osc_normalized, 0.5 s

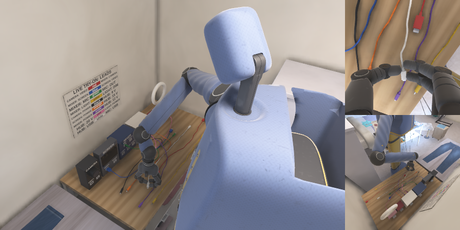R 431 -323 37, 4 -2 -100, -99 -11 -4, 6, tips 0 -14 158, 15 10 160, -15 19 159. Base. Camera 96 514 1234, 19 -76 -61, -96 -28 4

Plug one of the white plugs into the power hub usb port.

[0.000, -0.163, 0.429, 0.063, 0.004, -0.475, 1.00, 0.000, 0.042, -0.030, 0.000, -0.038, -0.022, 0.000, -0.037, -0.019, 0.000, 0.000, 0.000]
